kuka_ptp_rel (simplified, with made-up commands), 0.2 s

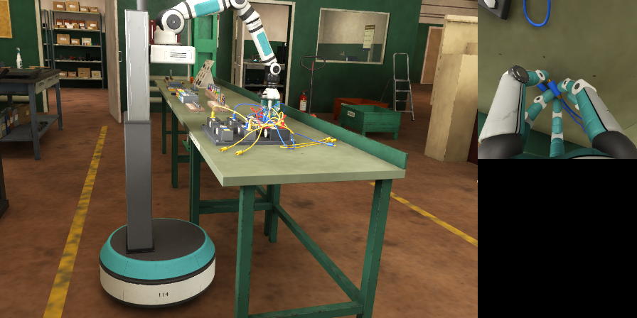R joints -10 62 88 0 30 -58, 619 95 906, 0 0 -100, 38 93 0, 41, tips 0 -37 147, 12 -3 147, 15 20 147, -15 20 147, -13 -3 147. Torso joints 893. Base. Camera -137 -2013 1259, 26 93 -26, 97 -26 4

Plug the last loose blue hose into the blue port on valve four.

GRIP(23.5)
SET_thumb({thumb_x 0.0, thumb_y 10.5, thumb_z 2.8})
SET_middle({middle_x -4.8, middle_y -6.9, middle_z 0.0})
SET_ring({ring_x 4.6, ring_y -7.5, ring_z -0.4})
